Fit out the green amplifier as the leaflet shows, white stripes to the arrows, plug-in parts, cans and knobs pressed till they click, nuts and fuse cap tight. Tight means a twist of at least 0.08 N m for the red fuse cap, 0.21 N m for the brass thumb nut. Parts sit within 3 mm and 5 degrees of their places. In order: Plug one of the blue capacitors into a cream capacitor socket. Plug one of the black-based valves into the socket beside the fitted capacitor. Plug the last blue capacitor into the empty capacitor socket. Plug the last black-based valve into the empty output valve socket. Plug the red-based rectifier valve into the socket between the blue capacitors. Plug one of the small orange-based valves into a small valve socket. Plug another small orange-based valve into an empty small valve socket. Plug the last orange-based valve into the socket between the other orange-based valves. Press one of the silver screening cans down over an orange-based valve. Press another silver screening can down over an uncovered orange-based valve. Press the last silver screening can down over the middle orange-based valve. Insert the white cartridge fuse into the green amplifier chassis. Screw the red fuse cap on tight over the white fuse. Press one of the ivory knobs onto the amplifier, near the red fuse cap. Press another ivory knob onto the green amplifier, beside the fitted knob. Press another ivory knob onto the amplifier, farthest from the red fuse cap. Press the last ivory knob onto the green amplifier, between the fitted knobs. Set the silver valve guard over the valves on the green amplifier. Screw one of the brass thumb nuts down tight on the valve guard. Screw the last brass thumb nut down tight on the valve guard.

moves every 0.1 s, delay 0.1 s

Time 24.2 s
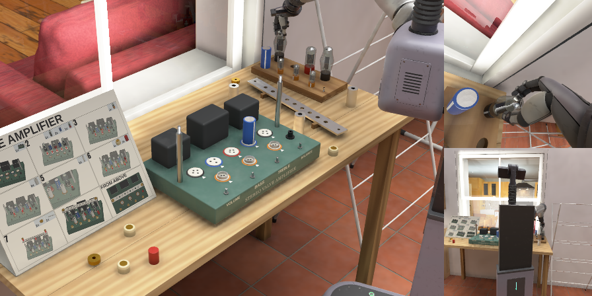C532 R557737809500600500472500596033t513515605i520559605m505560605r492534555e614663737

Rm500493498r500500497
Rt501515497i499492498m500491497
Rr500500498
Rr500500498
R501497498m499492498r500500498
R501494498
R501484498r500501498
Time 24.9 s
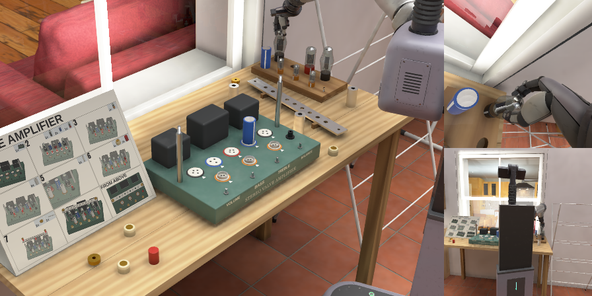C532 R557737808500600500472500596031t513516604i520559605m505560605r492534550e614662737

R500471499
R500458499
R500448498r500501498
R497443495500499499500e507476495
R492441489500497499500e506474493
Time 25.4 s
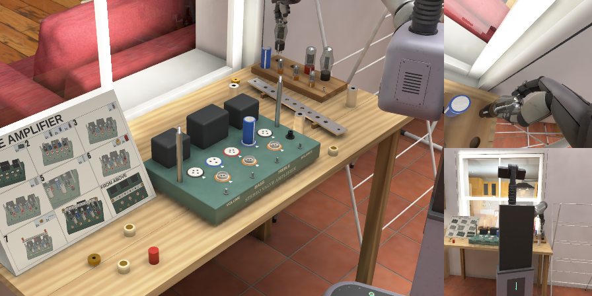C532 R557721808500600500472500596031t513516604i520559605m505560605r491535547e618655737

R482444480500493499500e502474490
R473451468500489500500
R466463456500486500500
R462477447500484500500
R462488440500482500500
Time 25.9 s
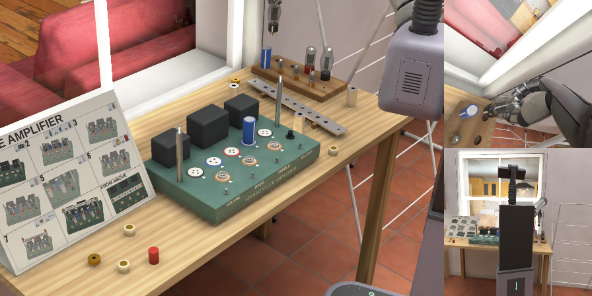C532 R547703796500600500458500591031t513516604i520559605m505560605r491536547e618645733

R464495436500481500500
R468497433500481500500
R472498431500481500500
R476498428499482500500e499482488
R479498424499481500500
